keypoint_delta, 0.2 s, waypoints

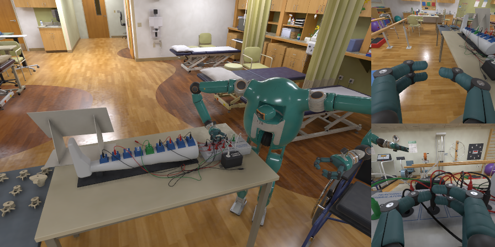R 256 816 1239, 26 -5 -96, -97 0 -26, 2, tips 0 -11 129, 12 6 130, -12 9 131. L 623 659 751, -93 28 -25, -26 1 97, 19, tips 0 19 130, 12 -17 130, -12 -17 130. Base. Camera 912, 1 49 87, 100 -2 0

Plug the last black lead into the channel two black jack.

R500503500495500500504500502t500518487i500485490m500485491 L500500500501500496499500504t500500500i500500500m500500500 B500500500
